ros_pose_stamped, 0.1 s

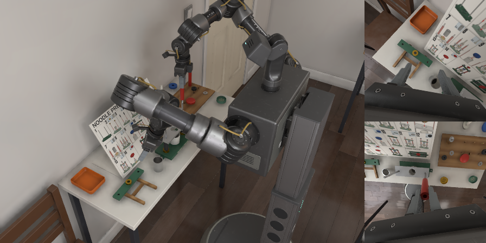R 488 -99 325, 0 1 -100, 30 -95 -1, 18. L 476 241 182, 39 19 -90, 44 -90 0, 68. Base. Camera -260 1092 1322, 40 -64 -66, -85 -53 -1
right_pose: {position: {x: 0.4878, y: -0.0986, z: 0.3252}, orientation: {x: -0.989, y: -0.151, z: 0.001, w: 0.004}}
right_gripper: {position: 0.0178}
left_pose: {position: {x: 0.4761, y: 0.2407, z: 0.1822}, orientation: {x: -0.950, y: -0.218, z: -0.218, w: 0.050}}
left_gripper: {position: 0.0680}
base: {forward: 0.0000, left: 0.0000, turn_left: 0.000}

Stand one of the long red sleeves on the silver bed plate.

right_pose: {position: {x: 0.4877, y: -0.0985, z: 0.3214}, orientation: {x: -0.989, y: -0.151, z: -0.001, w: 0.004}}
right_gripper: {position: 0.0080}
left_pose: {position: {x: 0.4758, y: 0.2405, z: 0.1824}, orientation: {x: -0.950, y: -0.218, z: -0.218, w: 0.050}}
